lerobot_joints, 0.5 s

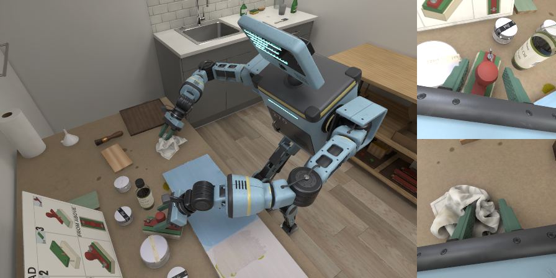R joints 95 70 -75 112 -133 50 48, 599 -358 30, 72 9 -69, 11 -99 -1, 42. L joints 114 16 -86 51 -96 39 2, 801 81 84, 64 -42 -64, -54 -84 1, 60. Torso joints 380. Base. Camera 853 553 845, -36 -64 -68, -85 53 -4
{"right_j1.pos": 94.9, "right_j2.pos": 70.2, "right_j3.pos": -74.9, "right_j4.pos": 112.1, "right_j5.pos": -132.8, "right_j6.pos": 49.8, "right_j7.pos": 48.1, "right_grip.pos": 38, "left_j1.pos": 114.1, "left_j2.pos": 16.4, "left_j3.pos": -86.2, "left_j4.pos": 50.6, "left_j5.pos": -96.1, "left_j6.pos": 38.5, "left_j7.pos": 2.2, "left_grip.pos": 54, "t1.pos": 380.1, "forward.pos": 0.0, "left.pos": 0.0, "turn_left.pos": 0.0}

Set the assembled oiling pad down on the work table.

{"right_j1.pos": 96.4, "right_j2.pos": 71.1, "right_j3.pos": -73.7, "right_j4.pos": 113.7, "right_j5.pos": -130.5, "right_j6.pos": 52.0, "right_j7.pos": 47.1, "right_grip.pos": 46, "left_j1.pos": 115.4, "left_j2.pos": 19.6, "left_j3.pos": -86.9, "left_j4.pos": 56.3, "left_j5.pos": -97.8, "left_j6.pos": 39.4, "left_j7.pos": 6.1, "left_grip.pos": 54, "t1.pos": 380.1, "forward.pos": 0.1, "left.pos": 0.1, "turn_left.pos": 0.0}
